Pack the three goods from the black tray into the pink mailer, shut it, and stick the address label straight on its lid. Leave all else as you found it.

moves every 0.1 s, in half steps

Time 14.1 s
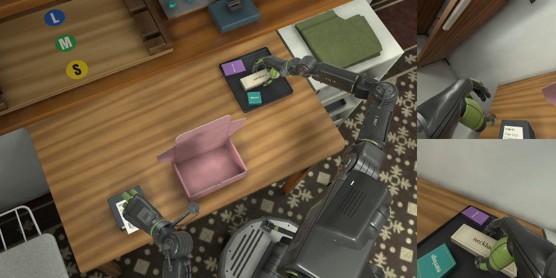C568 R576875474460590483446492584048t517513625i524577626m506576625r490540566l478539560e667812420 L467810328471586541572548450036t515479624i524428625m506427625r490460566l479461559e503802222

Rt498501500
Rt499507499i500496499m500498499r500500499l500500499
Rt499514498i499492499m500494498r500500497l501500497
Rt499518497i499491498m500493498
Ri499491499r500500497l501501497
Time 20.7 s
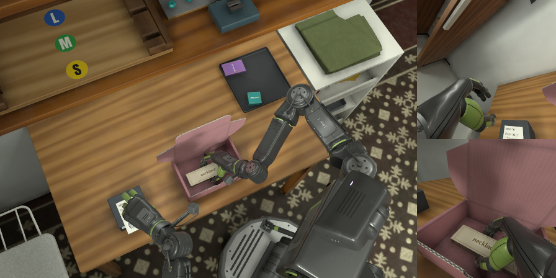C568 R523876372457589482448492585049t518513625i524578626m506576625r489543555l478542551e600819420 L466811328471586542572548450036t515479624i524428625m506427625r490460566l479461559e503802222

Rt499493500i500507500m500510500r500498504l501499504
Rt498494500i500505500m500507500l500499503
Rt497495500i500502500r500498507l501498505
Rt496497499r500500504l500499502
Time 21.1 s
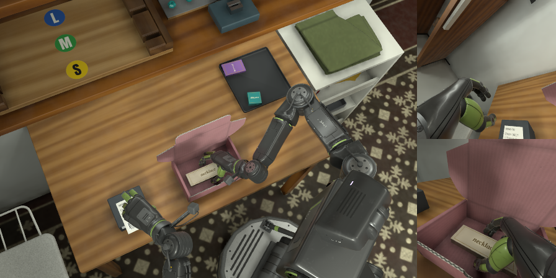C568 R523876372457589482448492585061t517508625i524584626m506584625r490541560l478540554e600819420 L466811328471586541572548450036t515479624i524428625m506427625r490460566l479461559e503802222

Rr500500504l500500502
Rt496498499l500500502
Rr500500502
Rt497500500r500500502l501500502
R504492501t497500500
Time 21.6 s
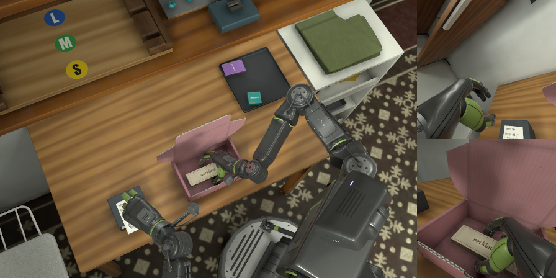C568 R523876372457589482448492585063t515507624i524584626m506584625r490541565l478540558e600819420 L466811328471586541572548450036t515479624i524428625m506427625r490460566l479461559e503802221

R506448500r500499501l501500501
R507400502t499502500
R511380503t502503501l500499501
R516378503
